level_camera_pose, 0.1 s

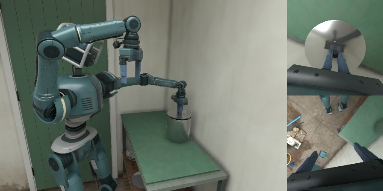R -48 150 734, 0 100 0, 41 0 91, 110. L 281 509 1231, 0 100 -1, -44 1 90, 16. Base. Camera 1536, 1 30 95, 100 -2 0
R488538433500600500541500591110 L570627558500600499456501590016 B500500500

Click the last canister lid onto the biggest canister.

L570628558500600499457500590000
